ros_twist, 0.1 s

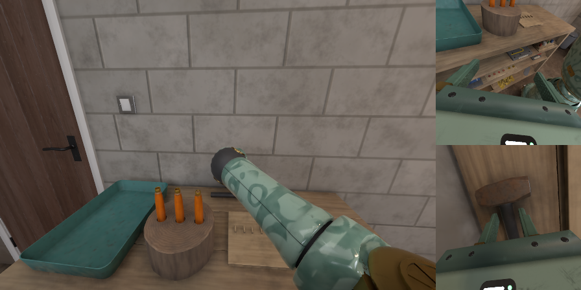R 512 -642 31, -10 -27 -96, -60 79 -15, 40. L 470 164 147, 1 -91 -42, -100 1 -3, 110. Base. Head -48 19. Camera 178 -69 504, 63 -70 -32, -74 -67 0

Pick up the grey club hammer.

right_twist: {linear: {x: 0.000, y: 0.000, z: 0.000}, angular: {x: 0.03, y: 0.04, z: 0.01}}
right_gripper: {position: 0.040}
left_twist: {linear: {x: 0.000, y: 0.000, z: 0.000}, angular: {x: 0.00, y: 0.00, z: 0.00}}
left_gripper: {position: 0.110}
cmd_vel: {linear: {x: 0.000, y: 0.000}, angular: {z: 0.00}}
head: {pan: 0.00, tilt: 0.00}
